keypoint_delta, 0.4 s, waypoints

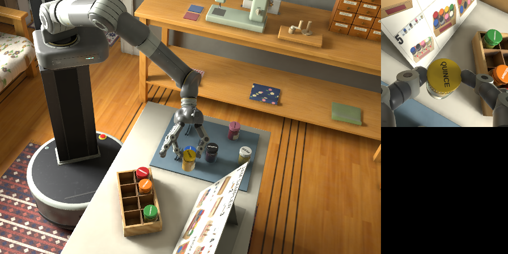R 89 1124 1034, 6 65 -75, -98 -10 -17, 44, tips 0 -35 176, 30 108 170, 0 32 178, -30 95 177. Base. Camera 2087, 6 69 72, 100 -8 0

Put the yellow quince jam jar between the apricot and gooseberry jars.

R421503396427498486455501523t500514496i500500500m500479493r500500500
